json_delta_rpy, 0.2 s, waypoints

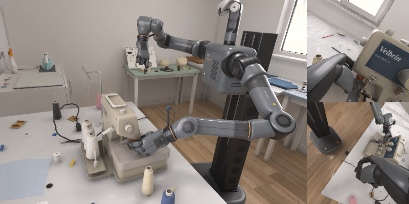R 520 -90 1073, 22 -52 -83, -16 82 -55, 0, tips 35 77 95, 30 110 121, 6 40 65, -13 38 60. L 571 393 860, 60 -62 -50, -64 -75 16, 7, tips 16 -29 123, 25 -59 125, 6 -45 64, -14 -43 57. Base. Camera 606 1051 1312, -14 -91 -38, -99 13 6

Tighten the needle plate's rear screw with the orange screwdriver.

{"right": {"position": {"x": 1.0, "y": 0.4, "z": -0.5}, "rotation": {"roll": 0.0, "pitch": 0.1, "yaw": 0.0}, "thumb": {"thumb_x": -0.1, "thumb_y": -0.1, "thumb_z": -0.4}, "index": {"index_x": -0.1, "index_y": -0.4, "index_z": 0.1}, "middle": {"middle_x": 0.0, "middle_y": 0.0, "middle_z": -0.1}, "ring": {"ring_x": 0.2, "ring_y": 0.0, "ring_z": -0.1}}, "left": {"position": {"x": 2.5, "y": -1.0, "z": -2.2}, "rotation": {"roll": 0.0, "pitch": 0.0, "yaw": -10.0}, "grip": 0.00, "thumb": {"thumb_x": 5.6, "thumb_y": -24.6, "thumb_z": -8.5}, "index": {"index_x": -1.9, "index_y": 22.7, "index_z": -10.8}, "middle": {"middle_x": 0.0, "middle_y": 0.0, "middle_z": -0.1}, "ring": {"ring_x": 0.1, "ring_y": -0.1, "ring_z": 0.0}}}
